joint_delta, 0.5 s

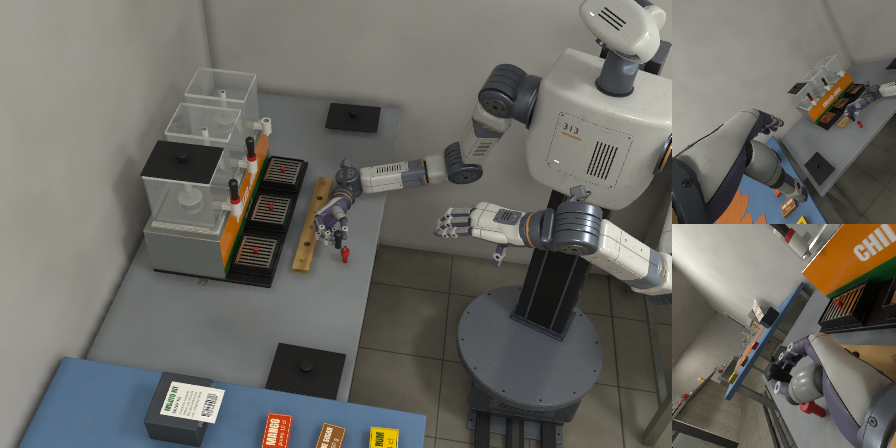R joints -15 13 55 76 113 -73 -10, 361 -498 101, 63 78 2, 78 -63 -2, 16, tips 15 32 124, 24 63 125, 7 63 125, -10 42 56, -22 42 51. L joints 84 7 -42 69 97 -82 -31, 573 -88 524, 0 -36 -93, 0 93 -36, 96, tips 15 12 123, 21 -106 124, 4 -106 125, -13 -107 122, -28 -104 102. Torso joints 688. Base. Camera 1471 165 1527, -59 -35 -73, -52 85 1

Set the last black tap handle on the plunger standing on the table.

R478476507529504496500485t501514496i499493498m500494498r499500501l501499501 B500500500
